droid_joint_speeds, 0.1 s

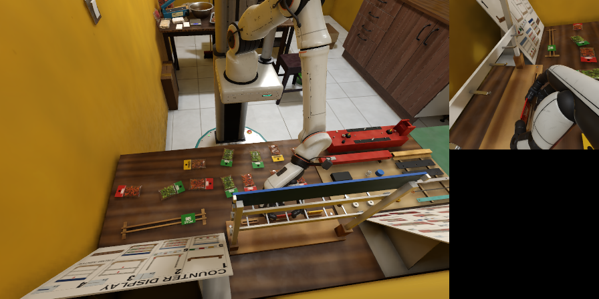R joints -17 46 105 105 -49 36, 736 39 45, 68 8 -73, -4 -99 -14, 28, tips 23 32 156, 23 100 156, 9 62 97, -14 58 86, -31 57 78. Torso joints 573. Base. Camera 940 -200 743, -60 9 -79, 13 99 1

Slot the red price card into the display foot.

[0.01, 0.01, 0.01, -0.03, 0.01, 0.03, 0.81, 0.000, 0.000, 0.000, 0.000, 0.000, 0.000, 0.000, 0.000, 0.000, 0.000, 0.000, 0.000, 0.000, 0.000, 0.000, 0.000, 0.000, 0.000, 0.00]
